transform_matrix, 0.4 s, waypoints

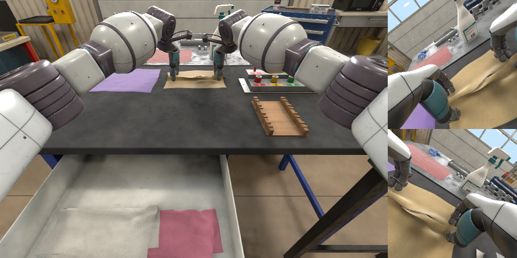R 1085 -116 884, 1 1 -100, 100 -1 1, 20, tips 21 38 153, 30 78 154, 6 78 155. L 1076 91 890, -3 0 -100, -100 1 3, 44, tips 21 -24 153, 29 -89 155, 5 -87 155. Base. Head 0 40. Camera 264 0 1235, 77 0 -64, 0 -100 0
right matrix: 0.010 1.000 0.006 1.085 1.000 -0.010 0.009 -0.116 0.009 0.006 -1.000 0.884; gripper: 0.020; thumb: 0.021 0.038 0.153; index: 0.030 0.078 0.154; middle: 0.006 0.078 0.155
left matrix: -0.012 -0.999 -0.034 1.076 -1.000 0.012 -0.002 0.091 0.003 0.034 -0.999 0.890; gripper: 0.044; thumb: 0.021 -0.024 0.153; index: 0.029 -0.089 0.155; middle: 0.005 -0.087 0.155
base: 0.000 0.000 0.000
head: 0.000 0.699

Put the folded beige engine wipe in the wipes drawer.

right matrix: 0.010 1.000 0.006 1.085 1.000 -0.010 0.009 -0.116 0.009 0.006 -1.000 0.883
left matrix: -0.012 -0.999 -0.030 1.076 -1.000 0.012 -0.002 0.091 0.003 0.030 -1.000 0.894; gripper: 0.028; thumb: 0.022 -0.035 0.152; index: 0.029 -0.077 0.153; middle: 0.005 -0.079 0.154
head: -0.002 0.699
